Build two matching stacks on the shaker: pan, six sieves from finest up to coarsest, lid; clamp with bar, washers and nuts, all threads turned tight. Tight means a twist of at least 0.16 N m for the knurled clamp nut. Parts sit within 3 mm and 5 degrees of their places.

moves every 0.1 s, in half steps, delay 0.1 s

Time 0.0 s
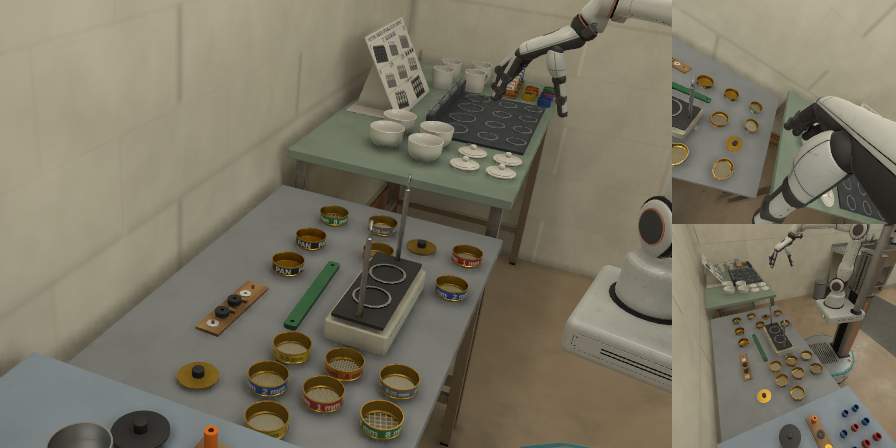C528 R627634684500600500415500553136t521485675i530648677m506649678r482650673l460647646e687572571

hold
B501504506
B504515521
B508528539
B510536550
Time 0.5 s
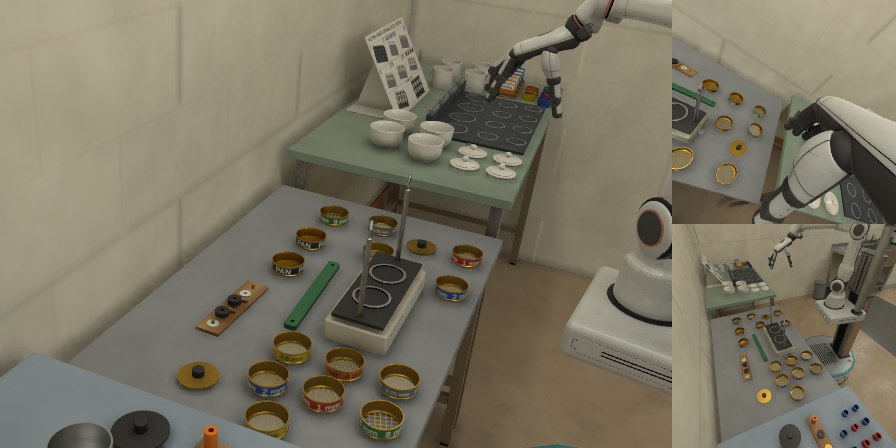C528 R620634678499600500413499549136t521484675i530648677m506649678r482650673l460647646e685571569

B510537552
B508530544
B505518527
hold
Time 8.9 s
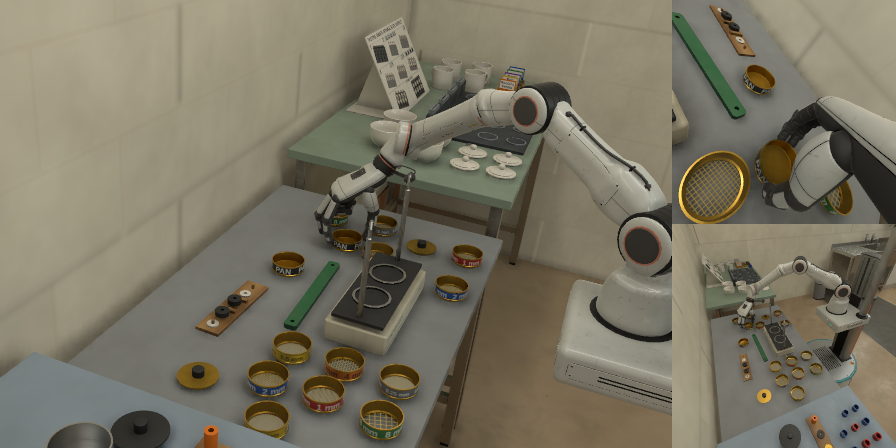C528 R529736687500600500401500485075t522517677i534614678m509615678r486557594l469555585e618621627

Rt501514499i499496500m500495499r500500496l501501496
Rt501517498i499493499m500492498r500500496
Rt501518498i499490499m500490498r500500496l501501496
Rm500489498r500500496
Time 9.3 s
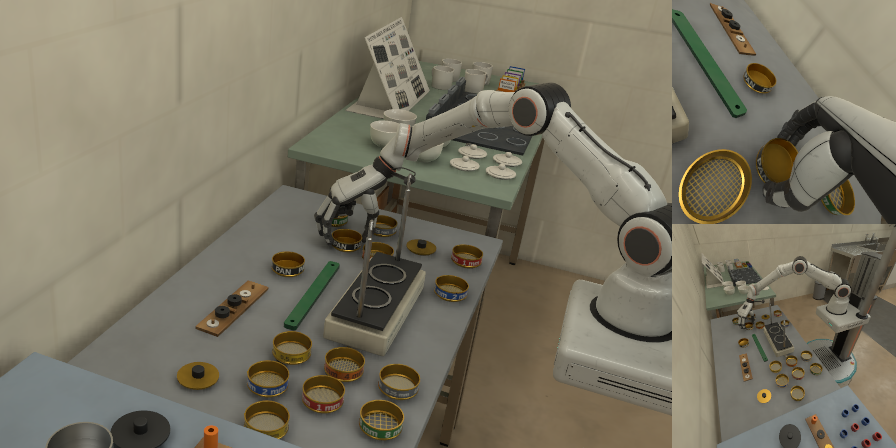C528 R529737687500600500401500485073t522520677i533614678m509615678r486557589l470557580e618622628

Rr500501496l501501497
Rt500517498r500501496l500501497
R501494499r500501496l500501497
R500470497500502500500
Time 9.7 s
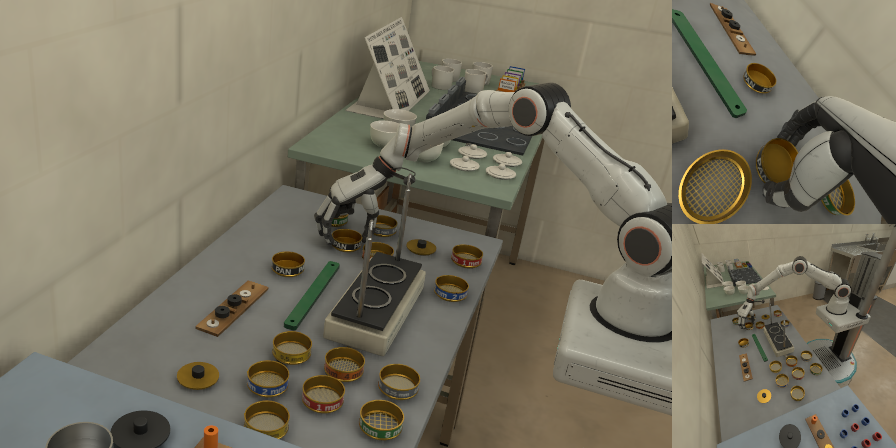C528 R529736687500600500401500485073t522520677i533614678m509615678r486558584l470558576e618622627

R496442493499508501500r500501496l500501497
R490414481501516501500
R485400467500522500500
R481394449500528500500r499502499l500501499
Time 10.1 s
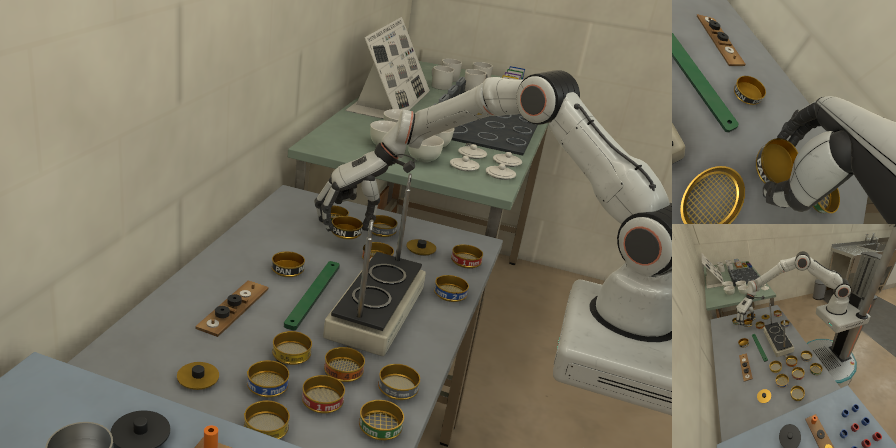C528 R527723685500600500400500493073t522520677i533613678m509615678r486559581l469559573e620614624

R485400436501532499500
R489406422501534499500
R493418415500534497500t501518498r500502499
R499436415499534499500
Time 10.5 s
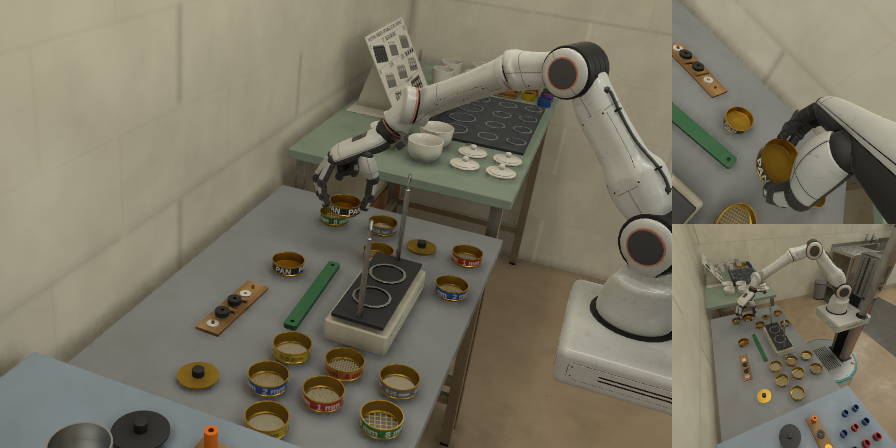C528 R524703670500600500402499518073t522520677i533613678m509615678r486560580l469560573e625595608

R503448419500530500500
R505458425501528499500
R507468429500526497500
R508478434499524499500
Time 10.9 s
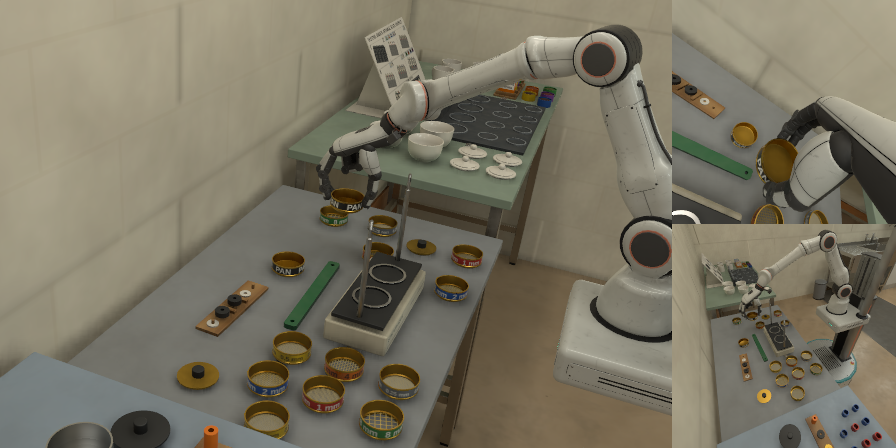C528 R525692653499600500409499541073t522520677i533613678m509615678r486561579l469560573e633583592

R510482435499522499500
R512484435500522497500
R514490434500524497500
R515494432499524499500
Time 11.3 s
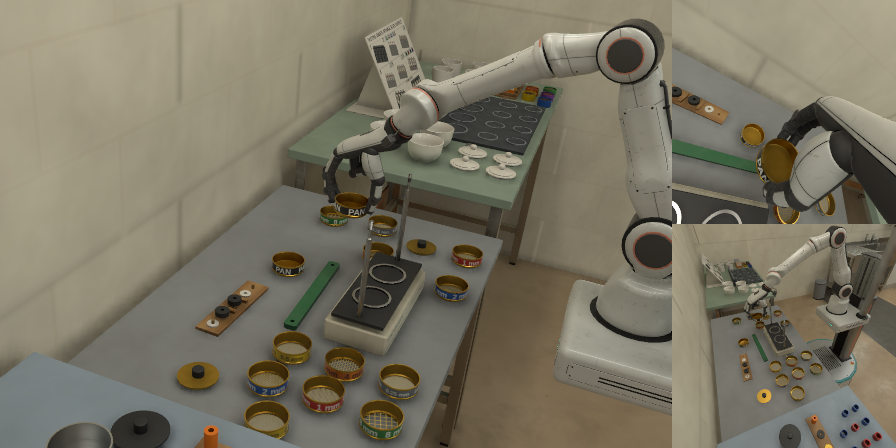C528 R527688637500600500419500559073t522520677i533613678m509615678r486561579l469560573e640577580

R517498431499524499500
R521506427500526497500
R524512421501528499500
R528524417500530500500
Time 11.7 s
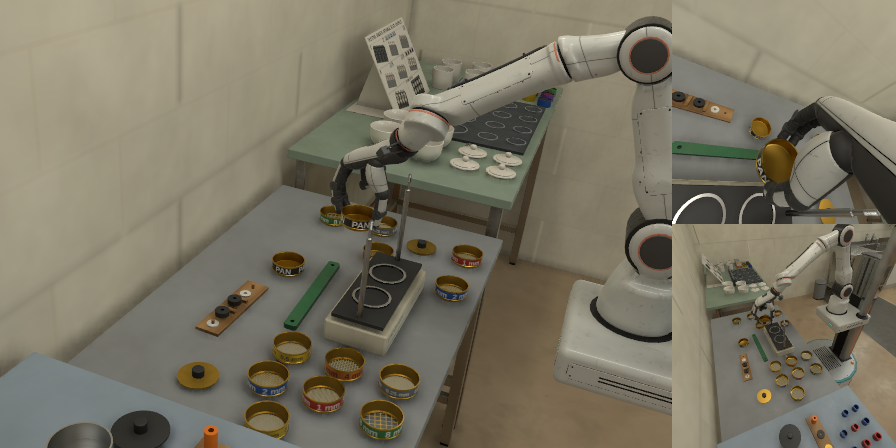C528 R531689623500600500430499571073t522520677i533613678m509615678r486561579l469560573e643575575

R534540409499532499500
R535556413499532496500
R534568423500528497500
R526572444499524499500
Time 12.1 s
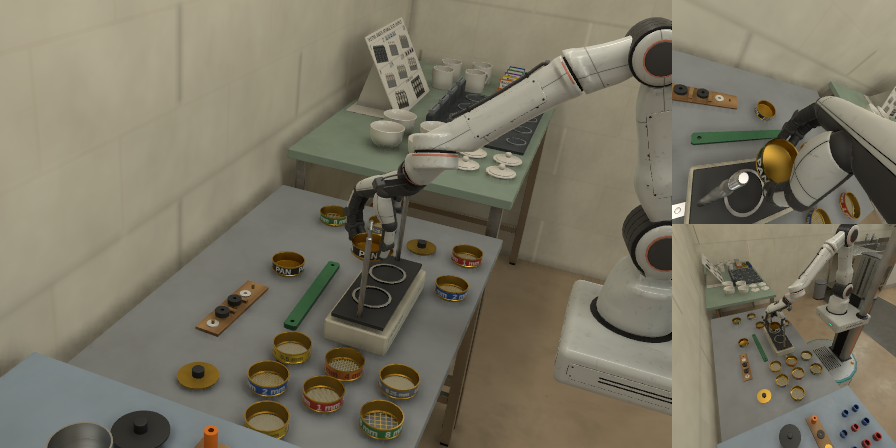C528 R537698605499600501449499586073t522520677i533613678m509615678r486561579l469560573e644574569

R519570465497518497500
R510558485497512497500
R506544494
R503524500
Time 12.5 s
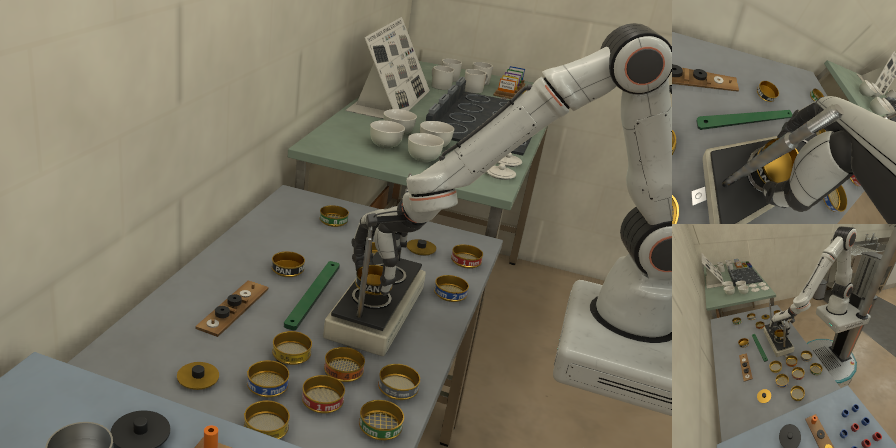C528 R541714598500600500459500591073t522520677i533613678m509615678r486561579l469560573e634578567

hold
hold
hold
hold
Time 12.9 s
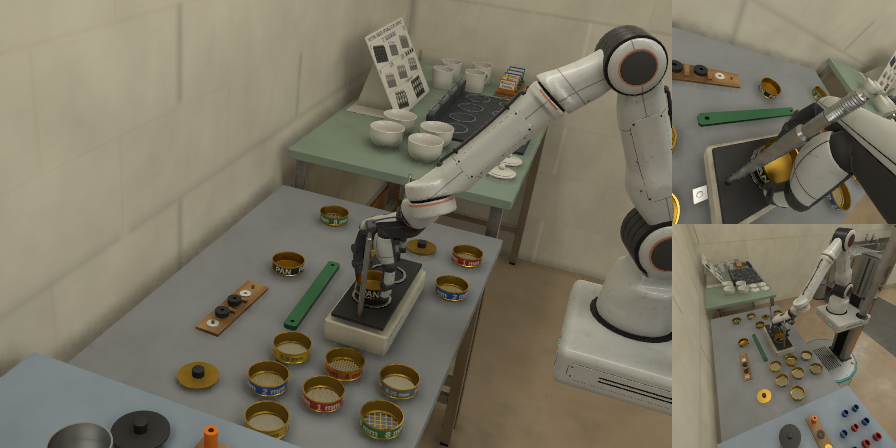C528 R541715598500600500459500591073t522520677i533613678m509615678r486561579l469560573e633578567

hold
R503498503
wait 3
R501502499
R500506497
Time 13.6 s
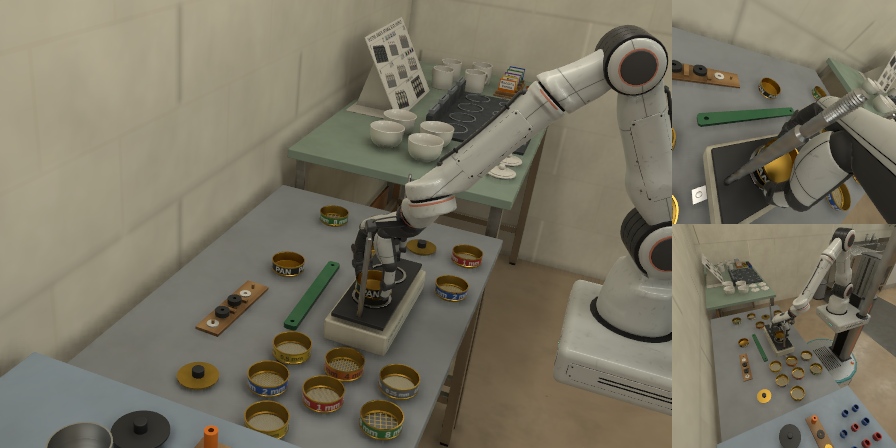C528 R541715598500600500459500591073t522520677i533613678m509615678r486561579l469560573e633578567

R501512499
R501514501
R501514501
R500510500
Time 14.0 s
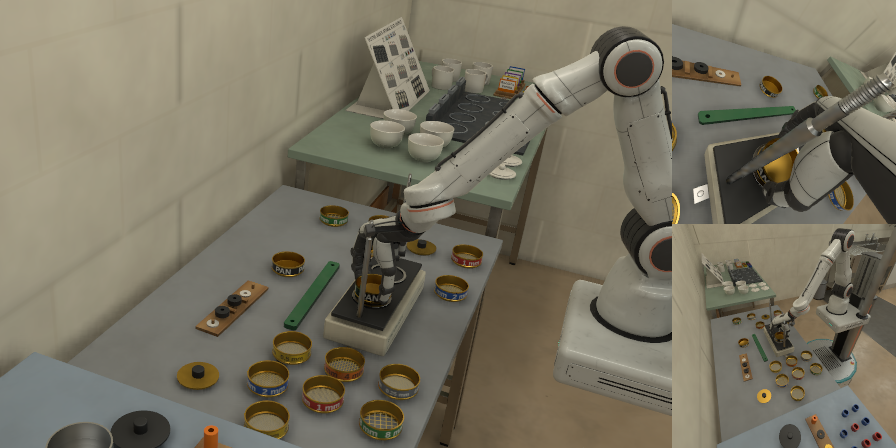C528 R541718598501600500459500591073t522520677i533613678m509615678r486561579l469560573e631579567

hold
R503498500
hold
hold
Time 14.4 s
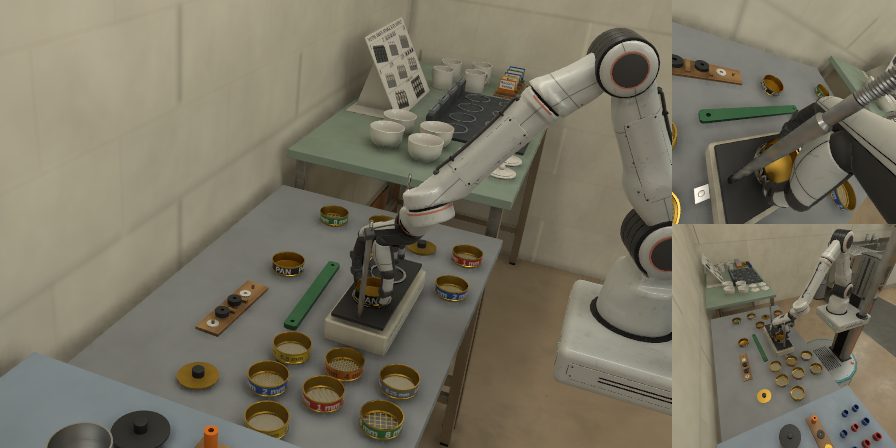C528 R540719598500600500459500591073t522520677i534613678m509615678r486561579l469560573e630580567

Rt501513499i500493500m499493499
Rt500505500i500498500m500498500
R503496500t500499500i500501500m500501500
R503494500t500499500i500501500
R501492501t500498500i500502500m500502500
R501484501t500498500i500502500m500502500
R500462503t500494500i500506500m500505500r500499502l500499502
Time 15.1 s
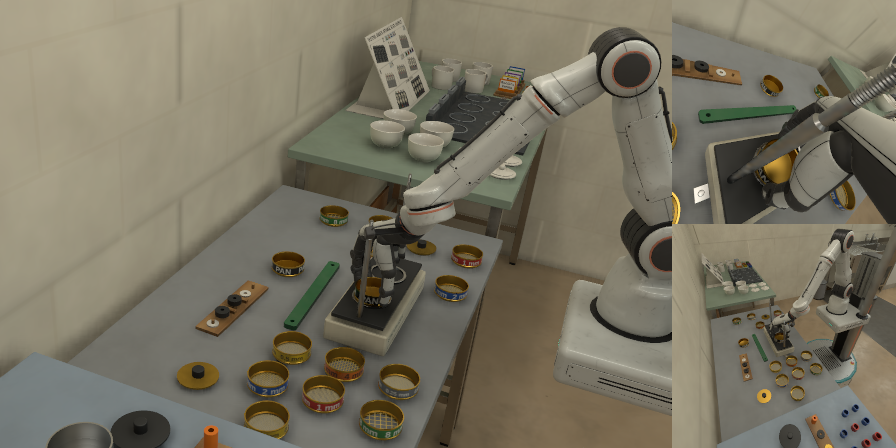C528 R540718598500600500459500591077t522517677i534615678m509616678r486561579l469560573e631580567

R497442508500502500500t500490500i500509500m500509500r500500505l500500504
R482428534500510500500t500492500m500507500r500497508l500498505
R465426559500518500500r500499504l501497508
R448442578500524500500r500496506l502496505
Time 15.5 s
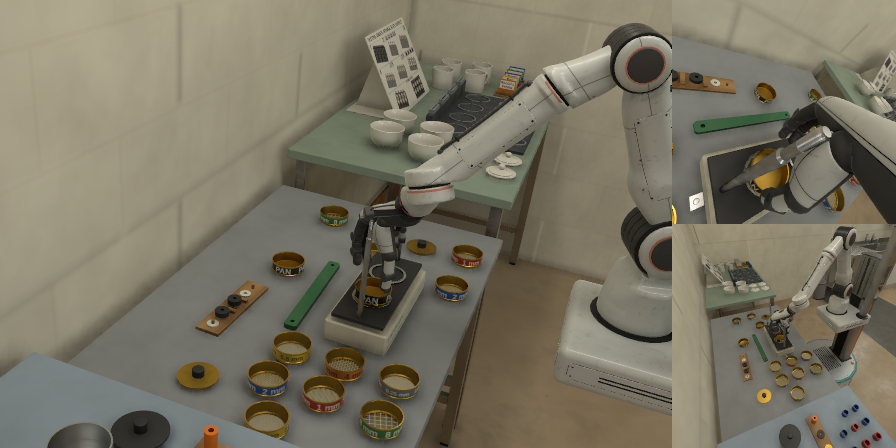C528 R537705602500600500464500593095t521508677i534624678m509625678r486559586l468558577e636577568

R435462588500526500500r500498507l501499503
R424484591500528500500l501500503
R421500588501532501500r500500503
R421518582503532500500r500500501
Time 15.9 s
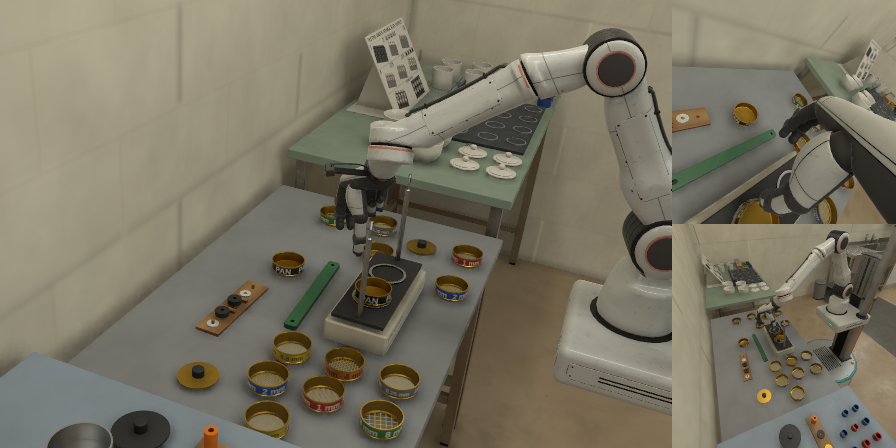C528 R522698621501600499484501599096t522508677i534625678m509625678r486557593l470556583e620586575

R420530578503532500500l500499501
R427542571503530503500
R432550565503528503500
R441556557503524503500
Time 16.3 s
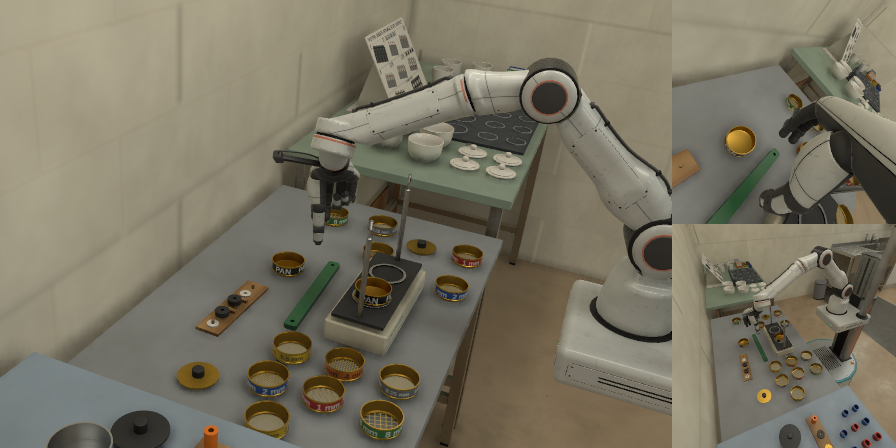C528 R506705637501600499508501600096t522508677i534625678m509625678r486557593l469555584e600607583

R450560549503520503500
R460562542503518503500
R471562533503516503500
R480560522503512503500
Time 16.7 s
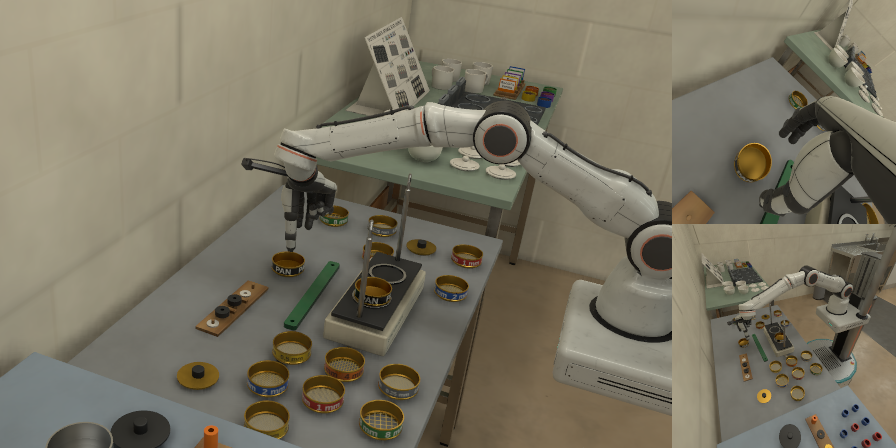C528 R496717647501600499522501598096t522508677i534625678m509625678r486557593l469555584e590625587

R491546511501506501500
R499530504501502501500
R501512501
R500502500
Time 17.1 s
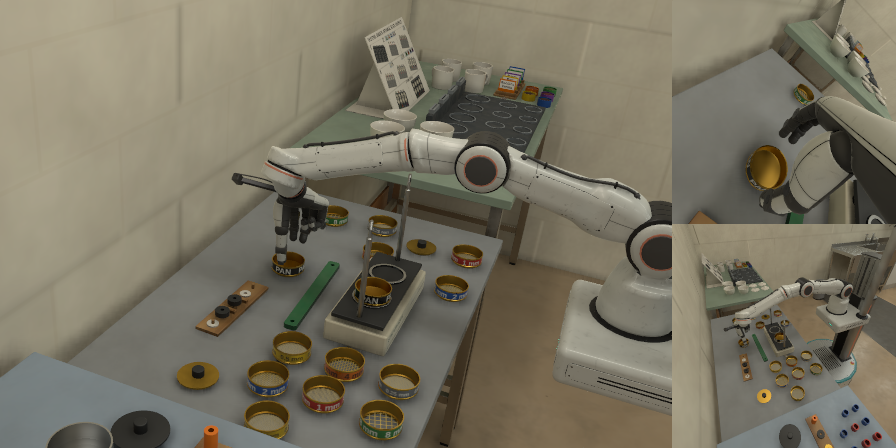C528 R493728650501600500528500596096t522508677i534625678m509625678r486557593l469555584e586639589

hold
hold
R501514499t500504500i500496500m500496500
R500530497t500509500i500490500m500490500
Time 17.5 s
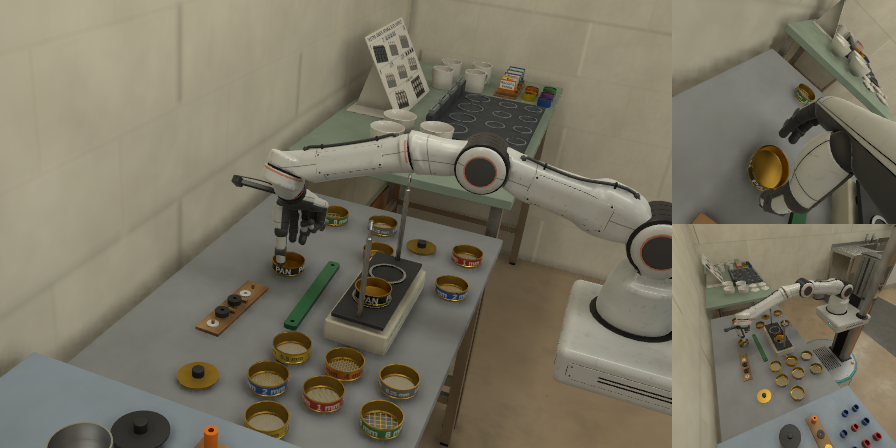C528 R493728650500600500528500596096t522508677i534625678m509625678r486557593l469555584e586640589

R500540497t500511500i500488500m500488500
R500536500t500511500i500490500m500489500
R501524501t500503500m500495500
R503512500i500499500m500499500
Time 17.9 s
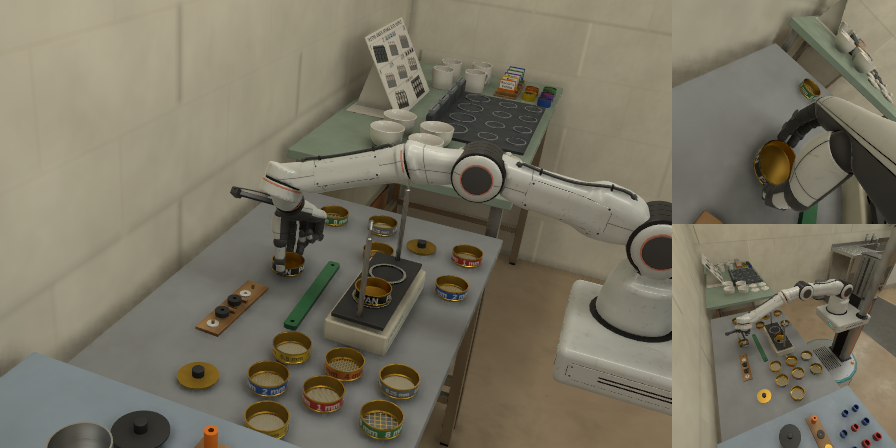C528 R492736650500600500527500596076t522517677i534614678m509614678r486557593l469555584e585644589

Rt500508499i499497499m500497499r500501497l501501498
Rt500516498i499494499m500494498r500500496l501501496
Rt501517498i499493499m500492498r500500496
Rt501518498i499490499m500490498r500500496l501501496
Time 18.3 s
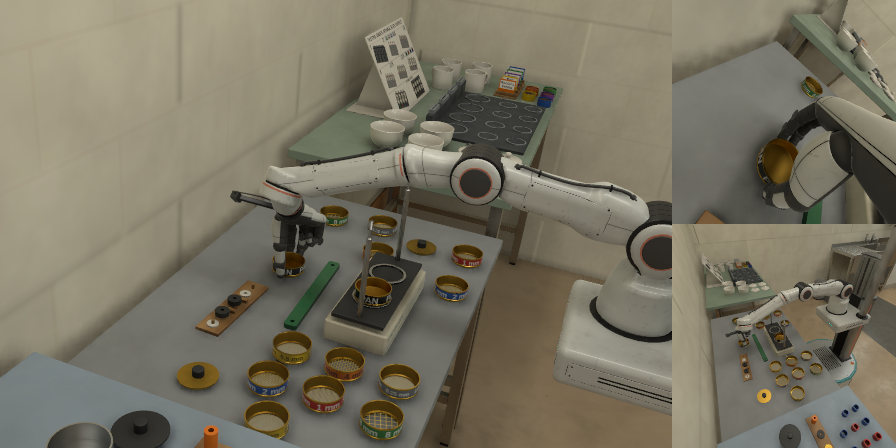C528 R492737650500600500528500596074t522518677i534612678m509613678r486557591l470556582e585645589

Rm500489498r500500496l501501497
Rr500501496l501501497
R503494500t501518498r500501496l500501497
R504470499500504500500
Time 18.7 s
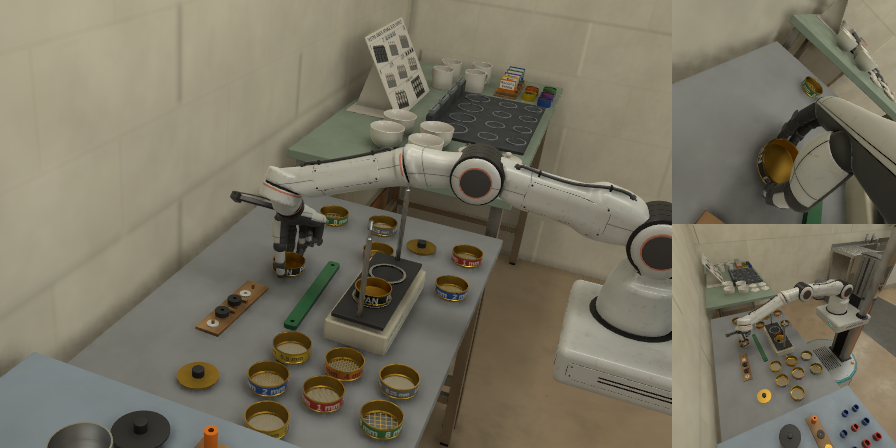C528 R493737650500600500528500596073t522518676i534612678m509613678r486557586l470557577e585645589

R509442494500508500500r499501496l500501497
R524416485500516500500
R543408472500524500500r499501497l500501497
R557408461500530500500
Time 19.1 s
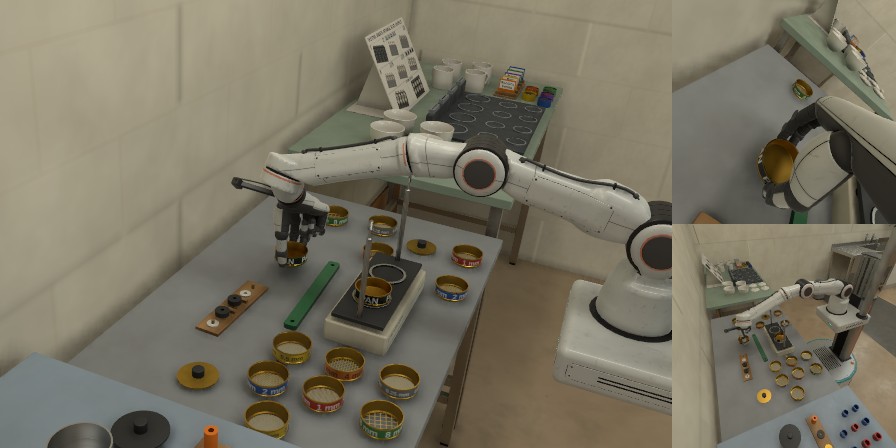C528 R495727648500600500534500594073t522518676i534612678m509613678r486558582l470558574e586638589

R571414453499536499500r500502498
R581426449500540497500
R587436446500540497500
R594450445499540496500
